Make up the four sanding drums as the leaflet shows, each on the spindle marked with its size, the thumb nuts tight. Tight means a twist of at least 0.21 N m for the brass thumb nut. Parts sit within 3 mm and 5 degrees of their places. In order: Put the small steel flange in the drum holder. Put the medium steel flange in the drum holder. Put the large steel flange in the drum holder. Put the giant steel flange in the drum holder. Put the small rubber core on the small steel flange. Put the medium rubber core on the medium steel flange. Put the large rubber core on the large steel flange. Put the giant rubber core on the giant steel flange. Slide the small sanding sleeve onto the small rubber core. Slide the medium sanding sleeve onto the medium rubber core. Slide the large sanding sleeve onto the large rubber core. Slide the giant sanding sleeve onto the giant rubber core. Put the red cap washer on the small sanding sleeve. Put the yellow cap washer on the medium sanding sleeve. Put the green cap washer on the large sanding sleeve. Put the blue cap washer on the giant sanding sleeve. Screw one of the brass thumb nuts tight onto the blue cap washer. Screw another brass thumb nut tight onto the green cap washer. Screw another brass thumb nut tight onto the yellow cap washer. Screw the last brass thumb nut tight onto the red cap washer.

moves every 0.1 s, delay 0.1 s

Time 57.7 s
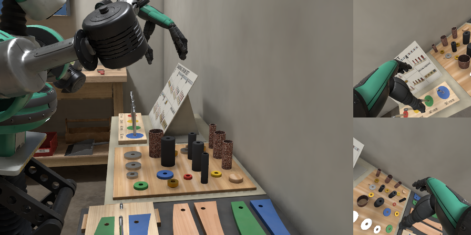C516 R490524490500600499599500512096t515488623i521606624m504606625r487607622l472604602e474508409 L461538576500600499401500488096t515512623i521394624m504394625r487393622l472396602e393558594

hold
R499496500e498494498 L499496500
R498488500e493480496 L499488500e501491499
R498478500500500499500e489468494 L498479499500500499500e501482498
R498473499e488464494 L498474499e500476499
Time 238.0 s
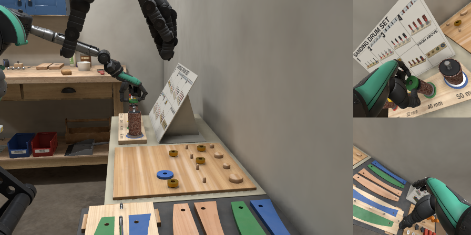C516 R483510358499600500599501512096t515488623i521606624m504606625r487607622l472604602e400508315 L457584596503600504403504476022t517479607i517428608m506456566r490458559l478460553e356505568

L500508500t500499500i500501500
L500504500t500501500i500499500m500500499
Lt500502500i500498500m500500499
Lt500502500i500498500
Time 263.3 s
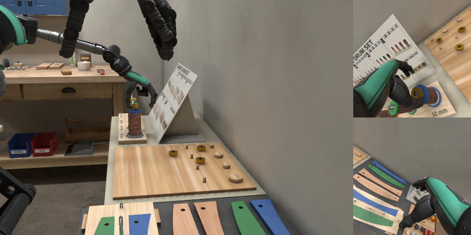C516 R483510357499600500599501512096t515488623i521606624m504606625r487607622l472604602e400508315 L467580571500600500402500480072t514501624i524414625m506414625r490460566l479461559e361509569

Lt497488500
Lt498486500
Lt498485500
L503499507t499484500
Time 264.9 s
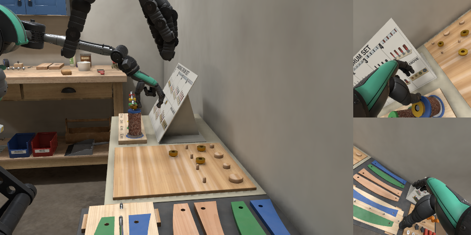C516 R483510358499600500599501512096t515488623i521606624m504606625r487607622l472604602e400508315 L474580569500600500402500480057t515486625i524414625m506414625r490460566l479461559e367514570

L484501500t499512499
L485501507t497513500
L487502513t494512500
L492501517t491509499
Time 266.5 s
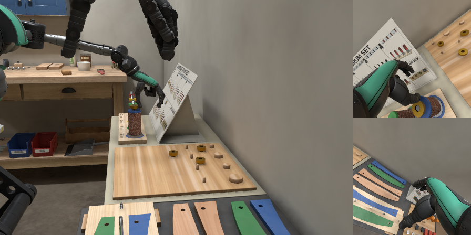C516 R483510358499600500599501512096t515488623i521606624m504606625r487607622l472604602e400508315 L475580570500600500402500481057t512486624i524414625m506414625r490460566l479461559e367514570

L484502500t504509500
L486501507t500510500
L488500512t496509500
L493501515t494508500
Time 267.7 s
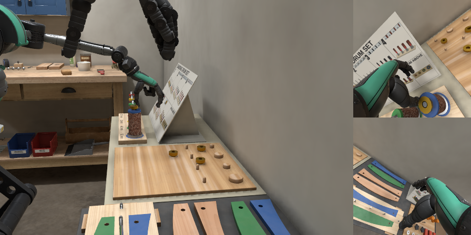C516 R483510358499600499599501512096t515488623i521606624m504606625r487607622l472604602e400508315 L474581575500600500402500480062t508491623i524414625m506414625r490460566l479461559e367514570

L499499485t507499501
L494500487t507502500
L490501490t507505500
L487501495t504507500
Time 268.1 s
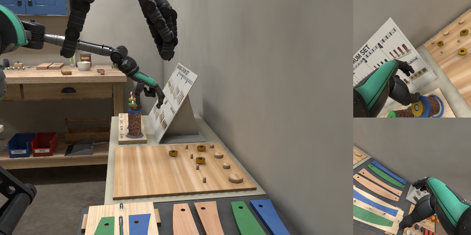C516 R483510358499600500599501512096t515488623i521606624m504606625r487607622l472604602e400508315 L474580569500600500402500480055t514484624i524414625m506414625r490460566l479461559e367514570

L485501500t502510501
L485501507t499512500
L487501512t496513500
L491501512t492510499
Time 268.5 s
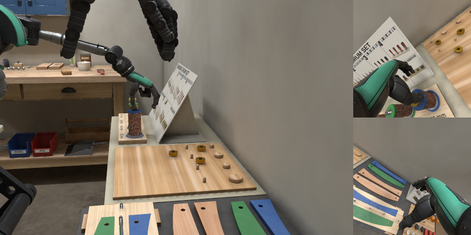C516 R483511357499600500599501512096t515488623i521606624m504606625r487607622l472604602e400508315 L470580568500600500402500480059t522489625i524414625m506414625r490460566l479461559e363511569

Lt491506500
Lt490500500
Lt490497500
Lt492494500
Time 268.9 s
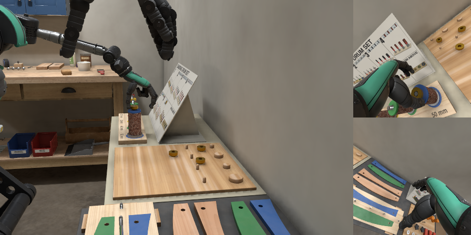C516 R483510358499600500599501512096t515488623i521606624m504606625r487607622l472604602e400508315 L467581571500600500402500480073t517502624i524414625m506414625r490460566l479461559e362509569

Lt493492500
Lt495490500
Lt496489500
Lt498488500
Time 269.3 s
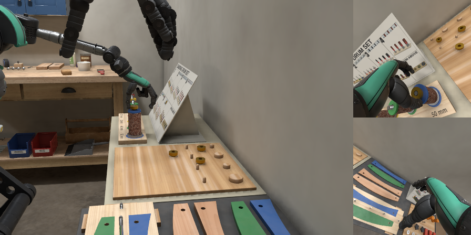C516 R483510357499600500599501512096t515488623i521606624m504606625r487607622l472604602e400508315 L467581571500600500402500480071t512500624i524414625m506414625r490460566l479461559e362509569

Lt499487500
Lt500486500
L503499503t500485500
L504499507t501485500
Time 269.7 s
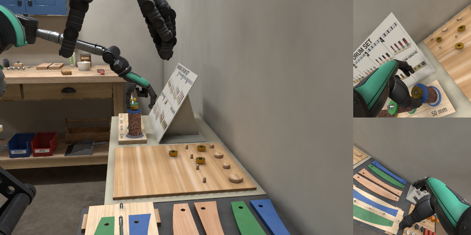C516 R482510357499600500599501512096t515488623i521606624m504606625r487607622l472604602e400508315 L467581571500600500402499480069t512499624i524414625m506414625r490460566l479461559e361509569

L506499512t501484500
L510499513t502483500
L514499510t504482500
L516499503
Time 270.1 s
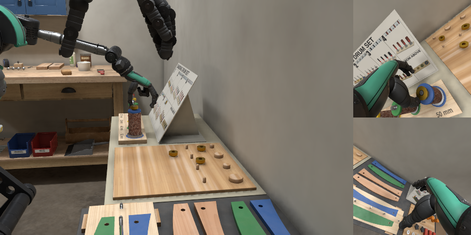C516 R482510358499600500599501512096t515488623i521606624m504606625r487607622l472604602e400508315 L469581575500600500402500480063t509492624i524414625m506414625r490460566l479461559e362510569

L515499498t507491500
L512499493t506498501
L508498490t502507501
L503499488t499511500
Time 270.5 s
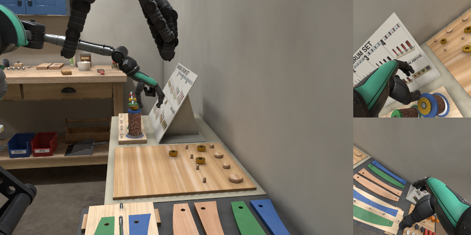C516 R483510357499600500599501512096t515488623i521606624m504606625r487607622l472604602e400508315 L474581574500600500402500480052t517481624i524414625m506414625r490460566l479461559e367514570

L499500487t498511500
L494501488
L489501490t500508500
L485501495t500509500
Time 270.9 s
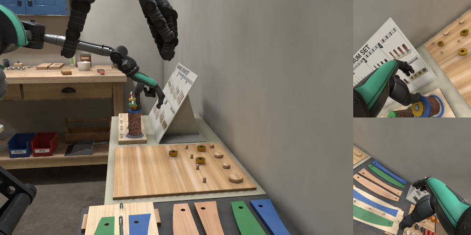C516 R483510358499600500599501512096t515488623i521606624m504606625r487607622l472604602e400508315 L474580569500600500402500480056t515485624i524414625m506414625r490460566l479461559e367514570

L484501501t499512500
L485501509t497513499
L488501514t494513499
L493501518t491509499
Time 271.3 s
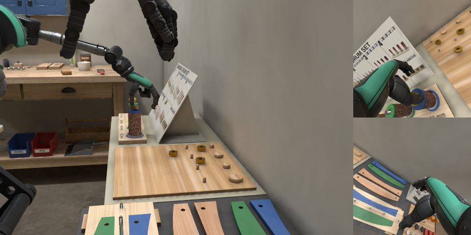C516 R483511357499600500599501512096t515488623i521606624m504606625r487607622l472604602e400508315 L469580569500600500402500480065t523494624i524414625m506414625r490460566l479461559e363510569

L499501519t489503499
L506500516t489497500
L511500512t489493500
L515500505t495492500
